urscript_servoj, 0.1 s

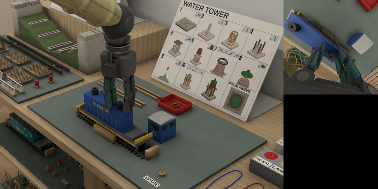R joints 150 -7 28 95 -11 -56 169, 707 80 123, 0 0 -100, 71 -71 0, 43. Torso joints 440. Camera 393 -1005 734, 29 84 -46, 94 -33 -1
servoj([2.6145, -0.1152, 0.4915, 1.6618, -0.1837, -0.9706, 2.9418])
rq_move(158)
set_torso([0.440])

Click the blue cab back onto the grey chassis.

rq_move(95)
